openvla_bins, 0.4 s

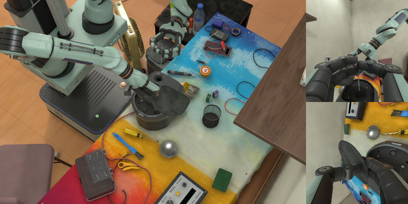R 20 -20 1588, 68 54 50, -61 3 79, 0, tips 0 1 153, 15 11 177, -15 27 180. L 39 -207 1586, -34 78 -52, -94 -30 16, 0, tips 0 11 159, 15 -7 160, -15 -7 160. Camera 2341, -4 -46 -89

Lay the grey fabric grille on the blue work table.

180 174 124 157 148 138 0 128 128 128 128 128 128 128 128 128 171 142 134 149 112 91 0 128 128 128 128 128 128 128 128 128
